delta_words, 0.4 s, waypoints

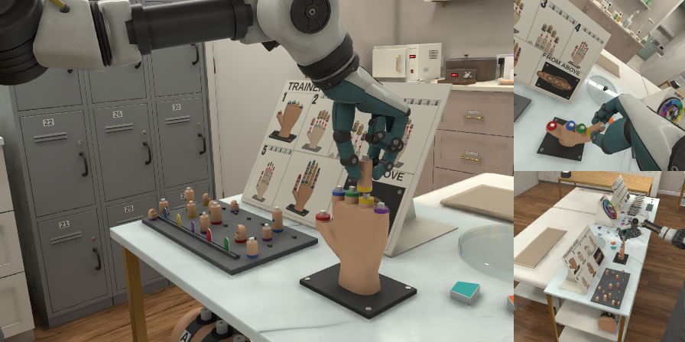R 131 154 604, -2 100 2, 91 1 42, 10, tips 15 34 124, 24 58 126, 6 60 125, -10 42 56, -22 42 51. Base. Camera 331, -1 24 97, 100 5 0

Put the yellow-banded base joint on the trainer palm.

R down 7 close 10t502513496i498493497m500494498r500500500l500500500 B500500500
